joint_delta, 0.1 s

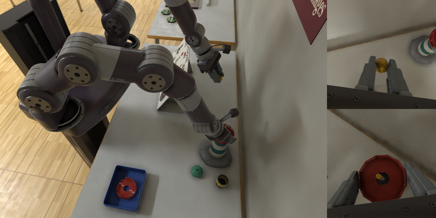R joints -22 54 34 66 106 21 43, 539 91 186, 33 51 -79, 85 -53 1, 85. L joints 12 -19 88 79 -8 0 163, 450 274 302, 51 11 -85, -15 -97 -22, 24. Torso joints 848. Base. Camera 501 -413 917, -26 56 -78, 92 39 -3

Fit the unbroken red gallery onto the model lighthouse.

R501502500498500500500492 L500495507495501503500491 B500500500
